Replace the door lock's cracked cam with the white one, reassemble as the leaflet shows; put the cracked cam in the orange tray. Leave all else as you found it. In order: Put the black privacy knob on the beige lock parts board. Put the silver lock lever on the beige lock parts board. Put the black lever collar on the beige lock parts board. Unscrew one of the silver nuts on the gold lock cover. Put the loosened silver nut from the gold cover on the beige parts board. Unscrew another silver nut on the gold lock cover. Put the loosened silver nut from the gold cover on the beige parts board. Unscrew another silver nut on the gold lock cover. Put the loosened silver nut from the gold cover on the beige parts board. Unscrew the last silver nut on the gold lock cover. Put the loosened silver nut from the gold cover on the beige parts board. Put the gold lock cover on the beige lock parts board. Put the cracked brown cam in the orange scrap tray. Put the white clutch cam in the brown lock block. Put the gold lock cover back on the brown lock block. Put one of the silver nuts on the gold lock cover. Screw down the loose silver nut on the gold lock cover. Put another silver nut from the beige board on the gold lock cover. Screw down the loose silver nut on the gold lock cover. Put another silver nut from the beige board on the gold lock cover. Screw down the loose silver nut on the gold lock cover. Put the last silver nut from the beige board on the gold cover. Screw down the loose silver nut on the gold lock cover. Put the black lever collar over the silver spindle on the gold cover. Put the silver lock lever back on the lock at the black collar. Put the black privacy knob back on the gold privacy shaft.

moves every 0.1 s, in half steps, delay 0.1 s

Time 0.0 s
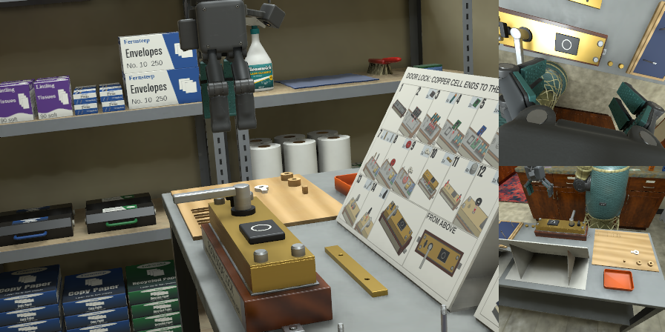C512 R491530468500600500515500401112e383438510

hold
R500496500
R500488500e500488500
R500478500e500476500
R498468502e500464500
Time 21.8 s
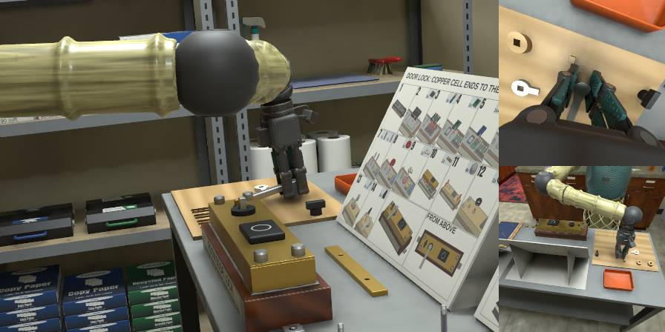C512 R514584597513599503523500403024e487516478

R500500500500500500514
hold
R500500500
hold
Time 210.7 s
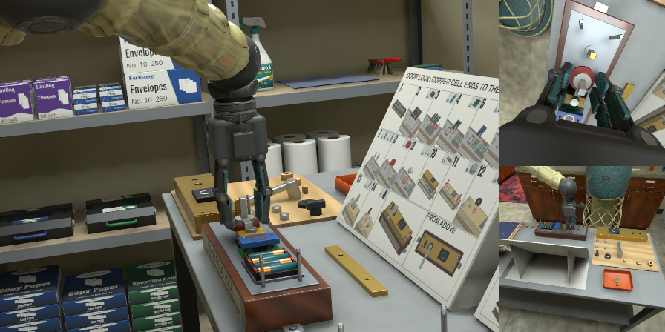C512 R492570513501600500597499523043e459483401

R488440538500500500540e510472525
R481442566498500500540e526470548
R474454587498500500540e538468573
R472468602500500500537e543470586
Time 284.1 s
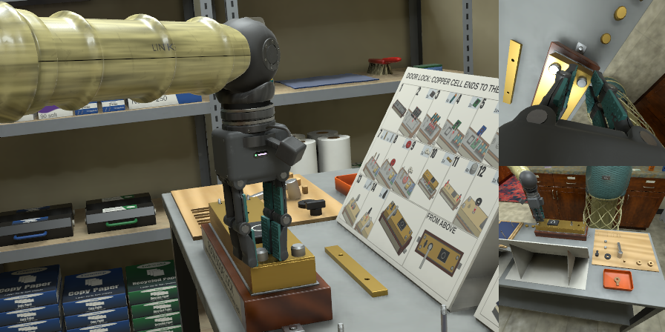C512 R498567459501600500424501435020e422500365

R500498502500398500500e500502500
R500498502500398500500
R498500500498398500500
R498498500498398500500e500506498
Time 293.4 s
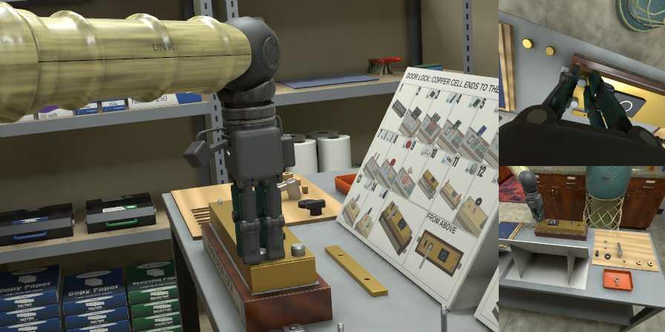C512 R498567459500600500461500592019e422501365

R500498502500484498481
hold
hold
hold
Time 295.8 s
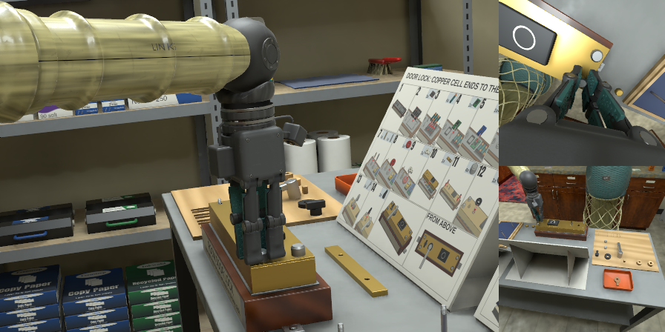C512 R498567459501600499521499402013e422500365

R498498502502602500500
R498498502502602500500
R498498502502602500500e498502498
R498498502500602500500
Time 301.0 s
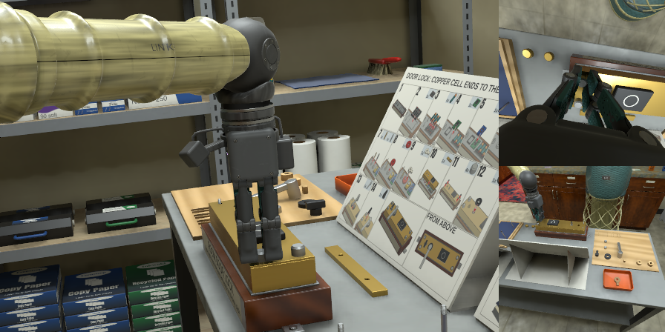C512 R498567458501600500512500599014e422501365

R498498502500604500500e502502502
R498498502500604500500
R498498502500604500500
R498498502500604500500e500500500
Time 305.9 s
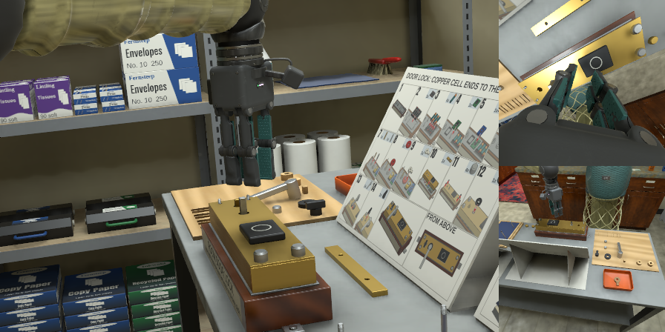C512 R496551500501600499468500405028e451491389

R492512599500426500500e563500575
R494516598502424500500e559502577
R494518598502424500500e555502576
R494518596502426500500e552504579
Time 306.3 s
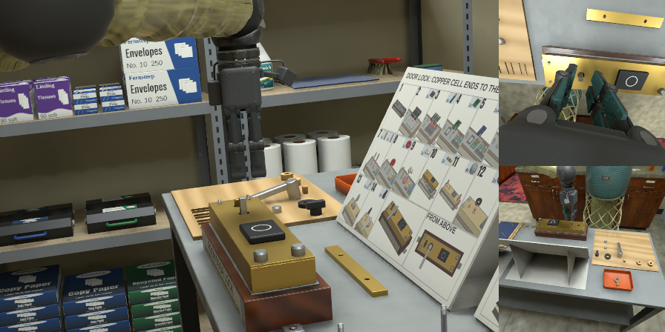C512 R495555522501600499524499403028e464490406

R494520596500428500500e550508579
R493524594500428500500e549516585
R493526594502428500500e545520586
R493530594502428500500e540520585
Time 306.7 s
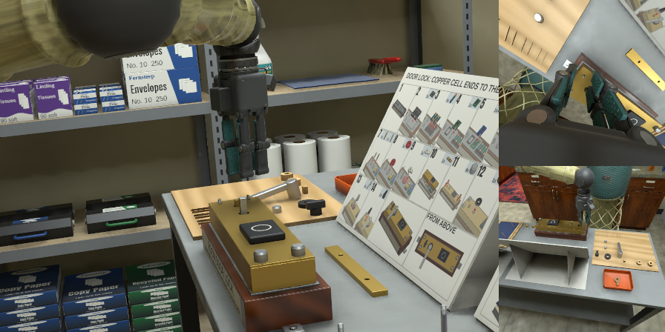C512 R494559540501600499566499425028e475493424

R493536592502428500500e534516586
R494540588502430500500e530522584
R496544586500434500500e528528583
R496552576502442498500e523530575
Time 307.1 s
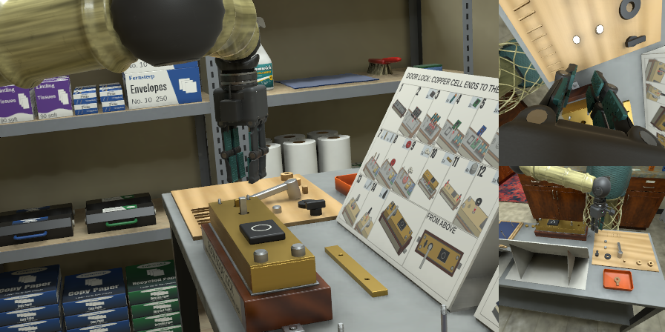C512 R493568562500600499597500475028e482498443

R494560564502450498500e517532564
R496550539502468500500e510532537
R499536518502486500500
R501518504
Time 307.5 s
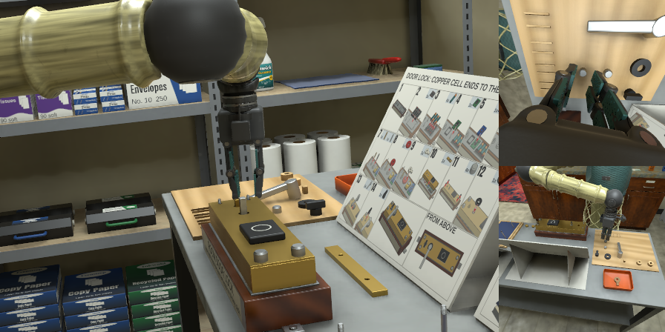C512 R492578572500600500600500500028e485504453

R498508498
hold
R500500500
hold
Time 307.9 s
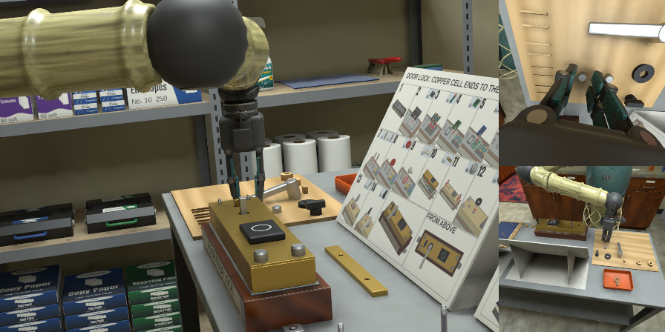C512 R492579572501600500600499500029e485504453

hold
hold
R500500498
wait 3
R500512500
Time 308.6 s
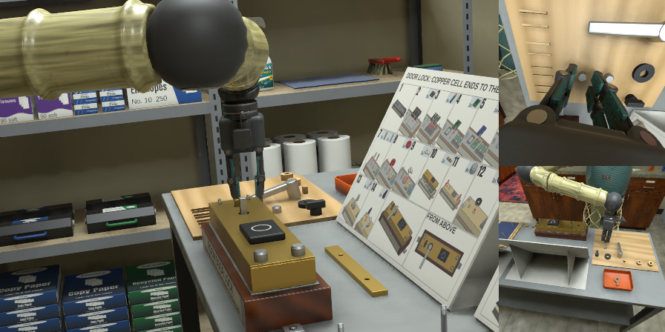C512 R492579572501600500600499500029e485504452

R500524500
R500530500
R500526502e502516502
R500516502e500512502
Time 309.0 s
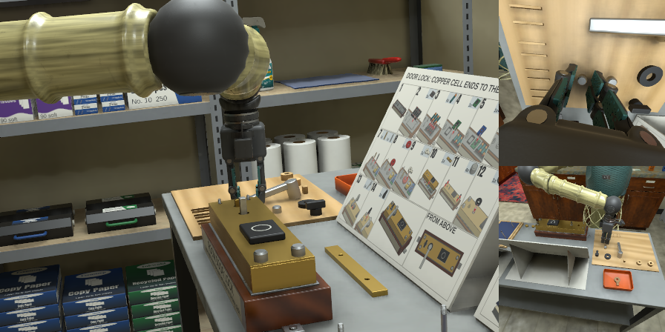C512 R492585572501600500600499500028e485507453

Re500504502
hold
R498500500500500500481
hold
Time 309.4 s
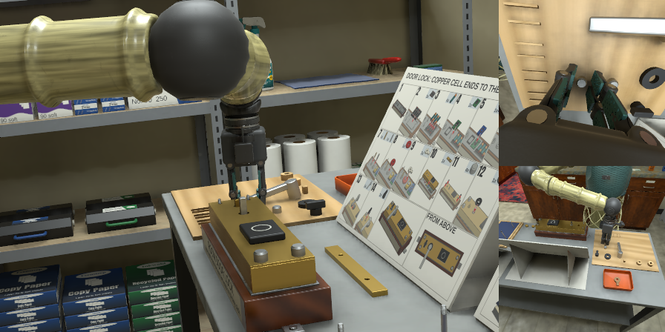C512 R492586572501600500600499500022e485507453

R500500500
hold
hold
hold
R500484498500494500500
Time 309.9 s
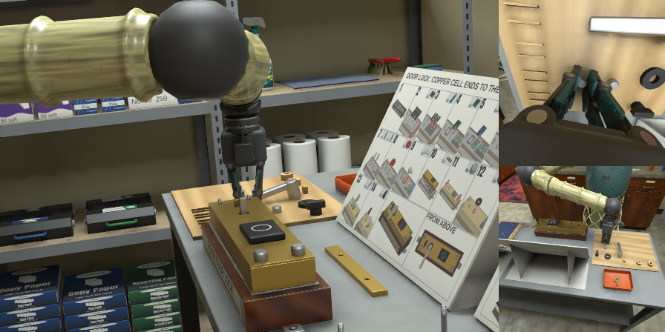C512 R492586572501600500600499500014e485507453

R501468492500484500500e500486490
R500448478500460500500
R500440464500434500500e492468463
R503440455500416500500e488470453
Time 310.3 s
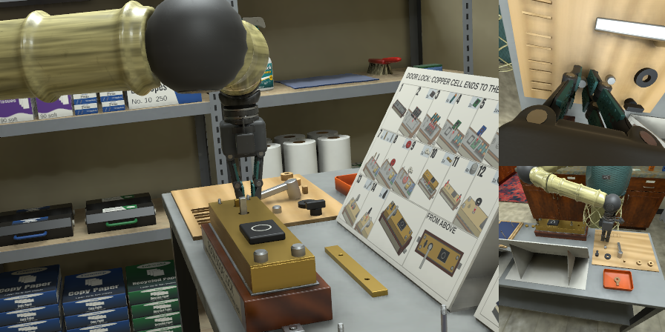C512 R492576567501600500596499530014e484502448

R502448451500408500500e486474452
R502456449498404500500e484480450
R504456451498404500500e484480452
R502464451498404500500e484488452
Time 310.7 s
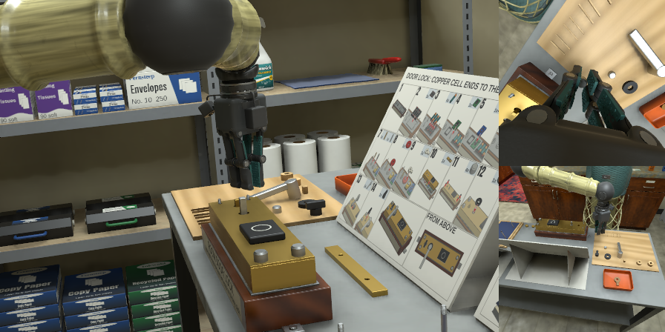C512 R493567557501600500561499579014e480497437

R504466451500402500500e482486450
R502474449500404500500e480490451
R504476449500404500500e480498455
R502480451498402500500e480498451
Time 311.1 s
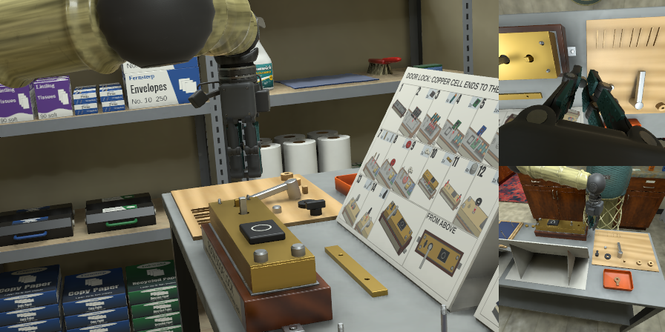C512 R493560546501600500493500600014e476495426

R502488451498404500500e481502457
R502500453500410500500e478506455
R503510459500420500500e481508461
R501522471498444500500e490514477
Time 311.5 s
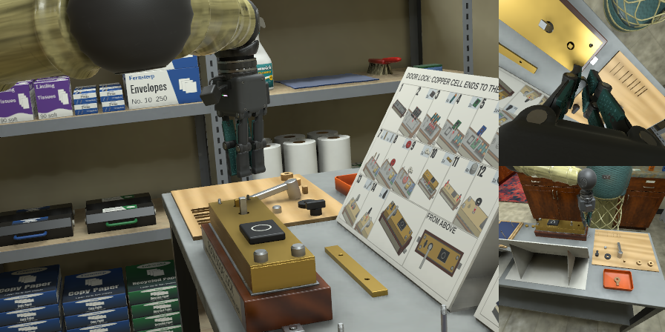C512 R494559536501600500431500572014e471496416

R502524486498470500500
R499520496500488500500
hold
R498498500500500500500
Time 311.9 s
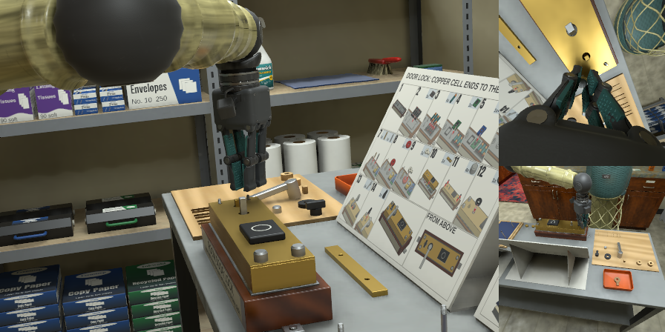C512 R494563533501600500418501557014e471498415

hold
hold
hold
R499506496500500500490
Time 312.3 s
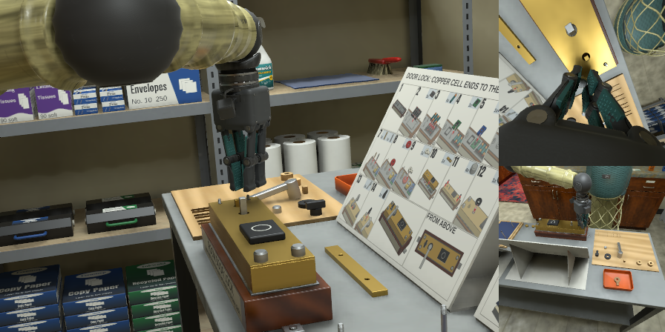C512 R494563533501600500418501557014e471498415

R499510492
R499512494
R500512498
R498510502
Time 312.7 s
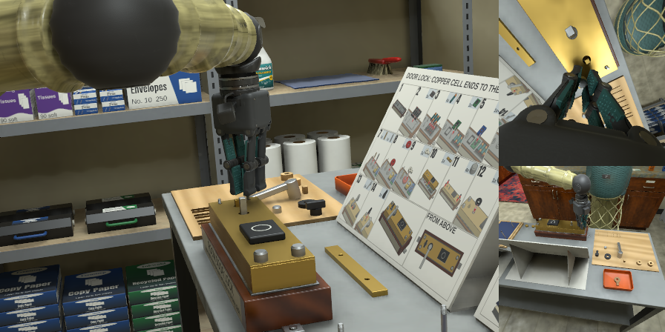C512 R494565532501600500418501557013e470499414

R498508502
R500510500
R500512500
R500514500
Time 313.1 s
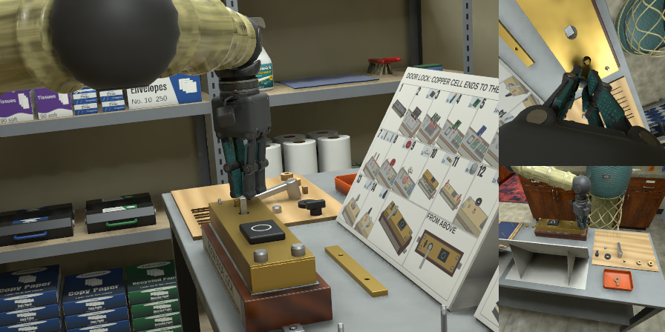C512 R494566532501600500418501557013e470499414

hold
hold
R500508500
R500504500
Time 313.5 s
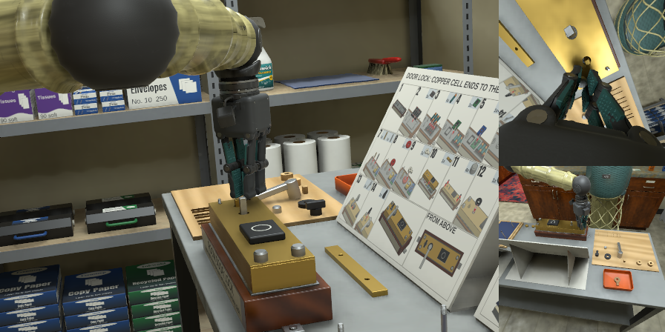C512 R494566532501600500418501557013e470499414

Re500508502
R502504502
hold
R501506504
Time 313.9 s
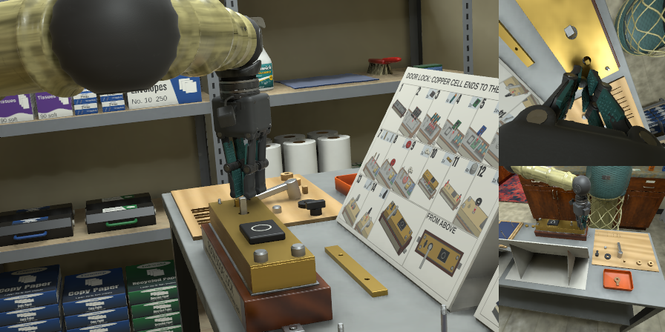C512 R494566532501600500418501557013e470500414

hold
R496506503
R496506501
hold
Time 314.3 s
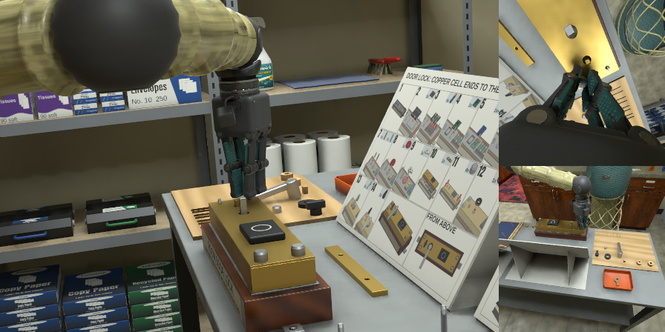C512 R494566532501600500418501557013e470499414

R496506499
R497506496
hold
R502506498
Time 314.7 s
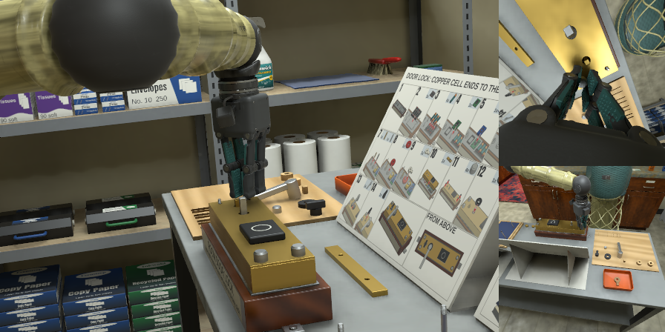C512 R493566532501600500418501557013e470499414

hold
R502506500
R502504502
R502506502
R500510502
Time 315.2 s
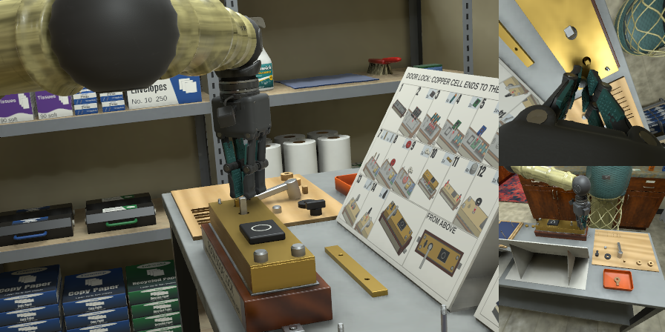C512 R494566532501600500418501557013e470499414

R500512500
hold
hold
R498508500
R500504502
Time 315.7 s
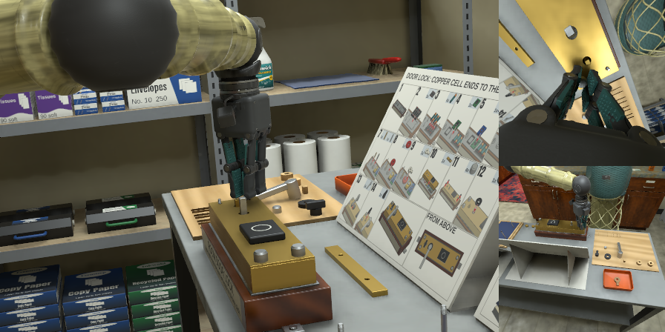C512 R494566532501600500418501557013e470499414

R502504502
R505504503
R503506504
R499506504
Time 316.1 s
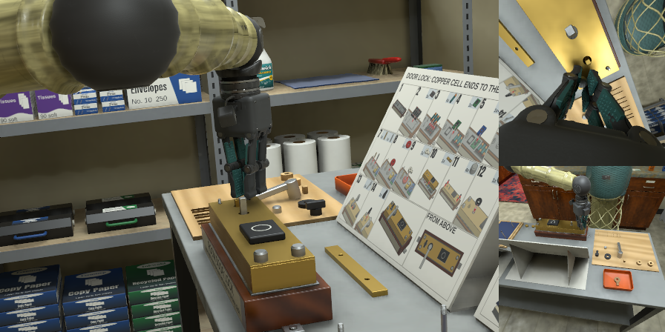C512 R494566532501600500418501557013e470499414

R497506505
R494506503
R494506501
R494506499
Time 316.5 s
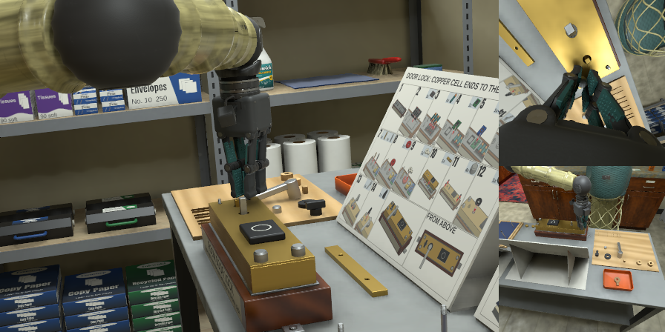C512 R494566532501600500418501557013e470499414

R495506497e500512498
R497506494
R501506494
R503506495
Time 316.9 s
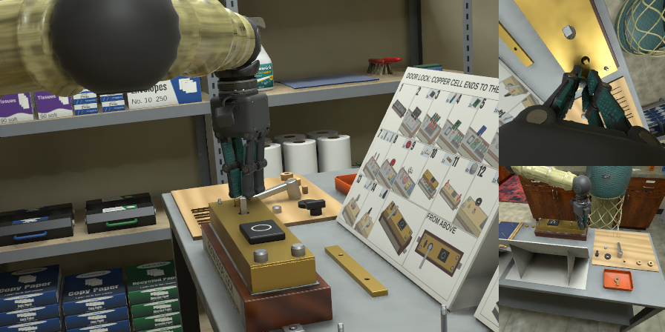C512 R493566532501600500417501556013e470500413

R506506497
R506506501
R505504503
R503506506
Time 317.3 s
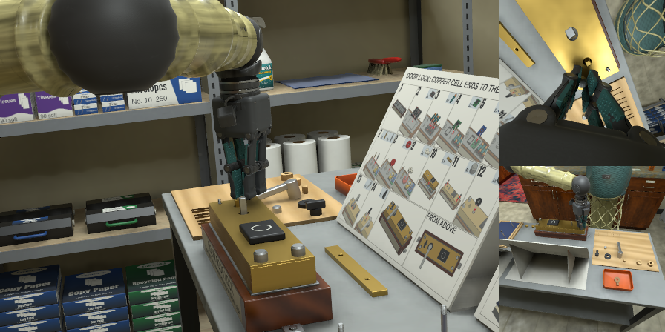C512 R494566531501600500418500557013e470500414

R499510504
R496512501
hold
R496514501
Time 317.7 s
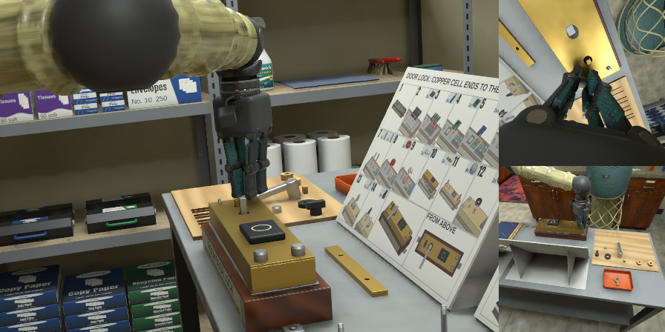C512 R494566532501600500418501557013e470499414

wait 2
R496508501
R496504501
R500504502
R505504503
R505504505
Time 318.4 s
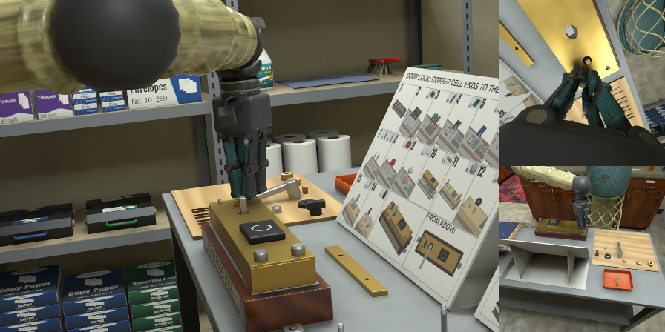C512 R494566532501600500418501557013e470499414

R499504506
R495504505
R490504504
R490506500
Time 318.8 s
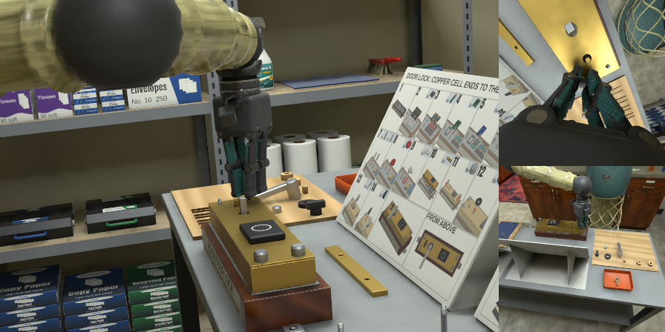C512 R493566533501600500418501557013e471499415

R493504495
R497502492
R496500488e497508492
R500500488
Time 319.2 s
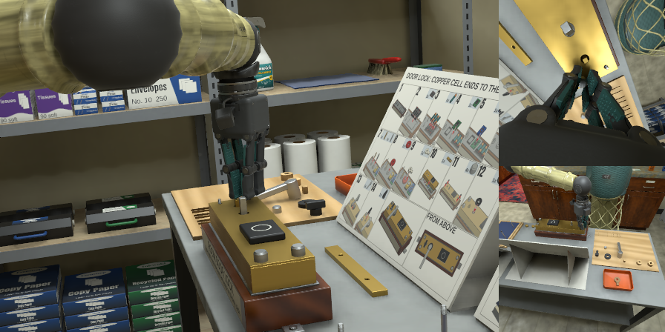C512 R493566533501600501417501556013e470500414

R504500487
R506500489
R508500489
R511500492
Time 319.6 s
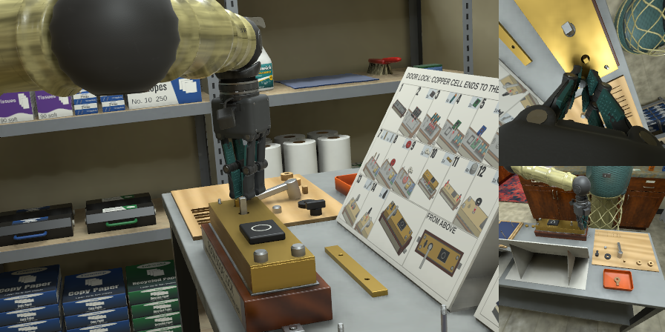C512 R493566533500600502417499556013e470500414

R509502494
R505506495
R501508494
hold
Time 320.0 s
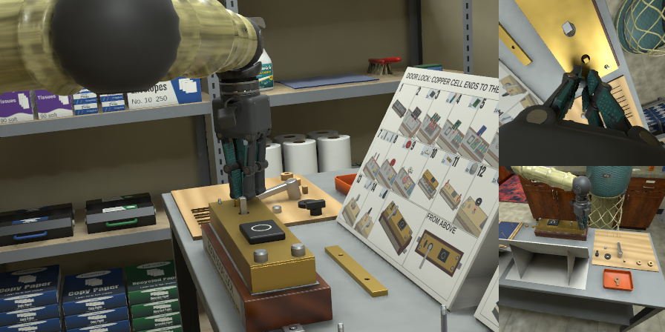C512 R493567533501600501417500556013e471500414

R503506491
R503504491
hold
hold
R501504496
